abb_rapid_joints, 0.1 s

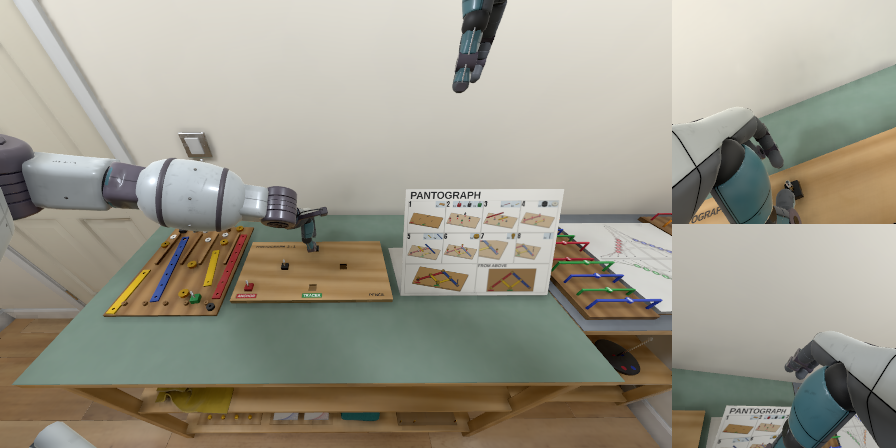R joints 138 29 -74 101 77 -105 74, 690 -14 528, 0 0 -100, 99 -11 0, 119, tips 21 -14 152, 30 130 154, 6 130 155. L joints 123 64 -117 119 44 -60 102, 695 292 47, 5 -20 -98, -91 -42 4, 19, tips 24 -29 133, 26 -83 135, 9 -55 85. Torso joints 452. Base. Camera 211 30 570, 72 27 -63, 35 -94 0
T_ROB_R: MoveAbsJ [137.8,29.2,-73.8,101.3,77.4,-104.7,73.8], vmax, fine, tool0;
T_ROB_R: g_MoveTo 119.0;
T_ROB_R: Set_thumb [21.3,-13.6,151.9];
T_ROB_R: Set_index [29.9,129.6,153.6];
T_ROB_R: Set_middle [5.8,130.3,154.5];
T_ROB_L: MoveAbsJ [122.6,64.2,-116.7,119.2,43.6,-59.7,101.5], vmax, fine, tool0;
T_ROB_L: g_MoveTo 19.2;
T_ROB_L: Set_thumb [24.4,-29.4,133.1];
T_ROB_L: Set_index [26.1,-82.9,135.3];
T_ROB_L: Set_middle [8.7,-54.9,85.2];
Set_torso [452.4];
Set_base [0.0,0.0,0.0];

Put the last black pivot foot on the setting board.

T_ROB_R: MoveAbsJ [137.8,29.2,-73.8,101.3,77.4,-104.7,73.9], vmax, fine, tool0;
T_ROB_R: Set_thumb [21.2,-13.5,151.9];
T_ROB_R: Set_index [30.0,129.5,153.6];
T_ROB_L: MoveAbsJ [126.6,69.0,-115.0,120.5,49.4,-61.5,94.0], vmax, fine, tool0;
T_ROB_L: g_MoveTo 20.1;
T_ROB_L: Set_thumb [24.4,-30.0,133.1];
T_ROB_L: Set_index [25.8,-85.4,135.2];
T_ROB_L: Set_middle [8.7,-54.3,91.9];
Set_base [-0.1,0.0,0.0];
